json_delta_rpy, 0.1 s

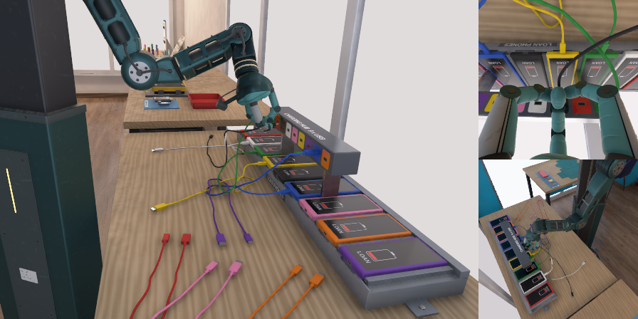R 231 -455 146, 21 -44 -87, 98 4 22, 16, tips 0 -11 135, 15 9 138, 17 -10 119. Base. Camera -693 -624 412, 90 25 -36, 28 -96 4

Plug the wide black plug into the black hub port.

{"arm": {"rotation": {"roll": 0.3, "pitch": -0.5, "yaw": 0.0}, "grip": 0.08}}
